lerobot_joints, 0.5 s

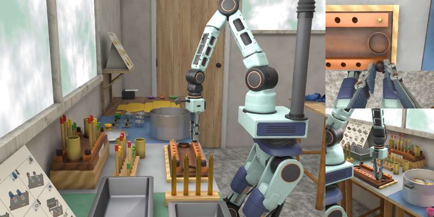R joints 54 27 44 142 -48 25 17, 314 -66 83, 0 0 -100, 26 -96 0, 21. Torso joints 386. Base. Camera 490 1442 541, -2 -98 -21, -100 2 0
{"j1.pos": 53.6, "j2.pos": 27.5, "j3.pos": 43.9, "j4.pos": 142.3, "j5.pos": -48.0, "j6.pos": 25.4, "j7.pos": 16.8, "grip.pos": 15, "t1.pos": 386.4, "forward.pos": 0.0, "left.pos": 0.0, "turn_left.pos": 0.0}

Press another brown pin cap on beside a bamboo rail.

{"j1.pos": 53.9, "j2.pos": 27.4, "j3.pos": 43.8, "j4.pos": 142.4, "j5.pos": -47.9, "j6.pos": 25.2, "j7.pos": 16.5, "grip.pos": 9, "t1.pos": 385.4, "forward.pos": 0.0, "left.pos": 0.0, "turn_left.pos": 0.0}
